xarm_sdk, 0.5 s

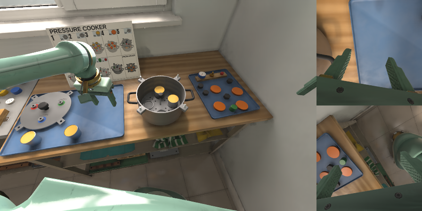R 419 -400 1029, 0 1 -100, -100 -1 0, 110. L 432 269 911, 2 -1 -100, -4 100 -1, 66. Base. Head 8 54. Camera 157 10 1316, 58 8 -81, 14 -99 0
right.set_servo_cartesian([418.7, -399.6, 1028.7, -179.8, 0.4, -89.6])
right.set_gripper_position(850)
left.set_servo_cartesian([432.1, 269.2, 911.3, -179.3, 1.2, -177.5])
left.set_gripper_position(509)
base.move(0.0, 0.0, 0.0)
head.move(8.1, 54.1)

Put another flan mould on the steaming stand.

right.set_servo_cartesian([418.9, -399.8, 1028.6, -179.8, 0.4, -89.6])
left.set_servo_cartesian([397.7, 313.1, 871.1, -180.0, 1.0, -179.8])
base.move(0.0, -0.1, 0.0)
